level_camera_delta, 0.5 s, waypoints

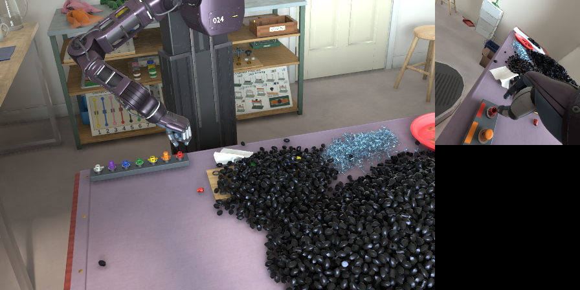R -149 657 1193, 4 99 11, 100 -4 3, 8, tips 13 24 105, 13 53 105, 6 37 62, -8 34 55, -18 33 50. Base. Camera 733, -3 49 87, 100 7 0

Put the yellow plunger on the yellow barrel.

R651490478497564505499t500501500i500500500m500500500r500500500l500500499 B500500500
